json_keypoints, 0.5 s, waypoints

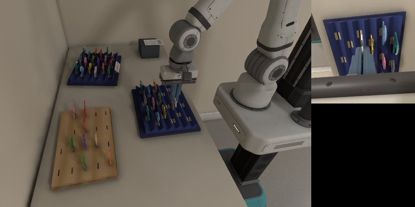R 414 37 148, 0 -1 -100, 100 -2 1, 1. Base. Camera 621 550 590, -20 -73 -65, -97 22 6
{"arm": {"points": [413.5, 38.4, 268.2, 403.3, 37.2, 148.1, 424.8, 36.8, 148.2]}, "base": [0.0, 0.0, 0.000]}

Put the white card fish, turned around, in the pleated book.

{"arm": {"points": [407.4, 39.3, 266.9, 397.6, 38.4, 146.9, 418.0, 38.1, 147.0]}, "base": [0.1, 0.0, 0.000]}
